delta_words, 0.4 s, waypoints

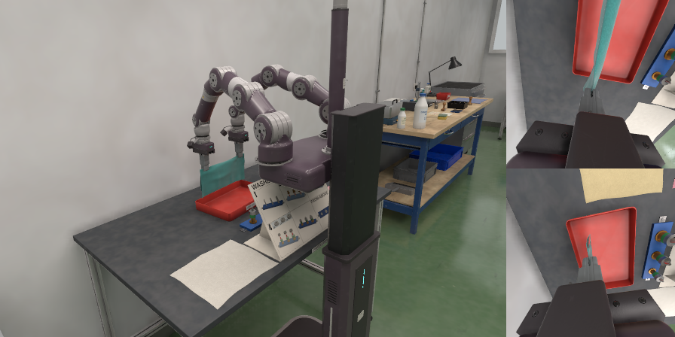R -91 542 1699, 0 100 0, 78 0 -63, 2. L -242 541 1519, -1 100 -1, 78 0 -63, 2. Base. Camera 761, -1 34 94, 100 4 0

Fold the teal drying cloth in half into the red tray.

R left 2 near 2 tipaway 0 open 1 L left 2 near 2 tipaway 0 open 1 B504475500
